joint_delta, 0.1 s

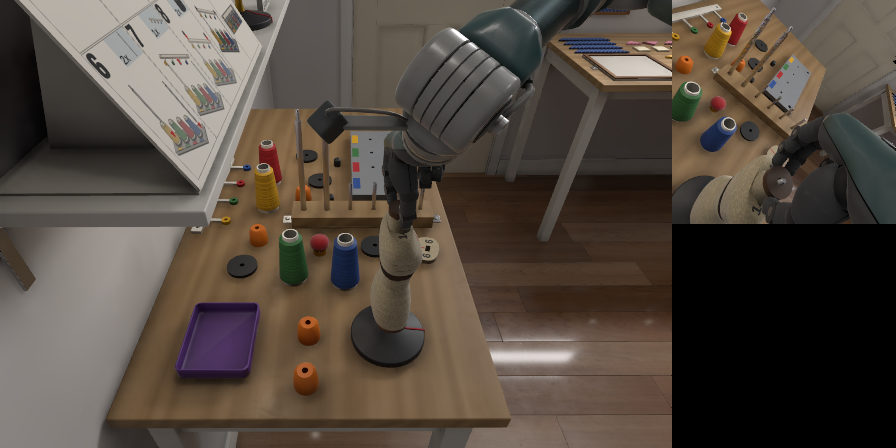R joints 114 57 -118 118 -108 106 -48, 465 -298 265, -5 -3 -100, 22 -97 2, 29, tips 15 25 124, 24 69 125, 6 68 125, -9 40 66, -22 39 59. Torso joints 736. Base. Camera 475 139 591, 13 -76 -63, -99 -16 -1

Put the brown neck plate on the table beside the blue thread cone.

R500500500500500500500484t500506499i499497500m500498499r500500498l500500498 B500500500
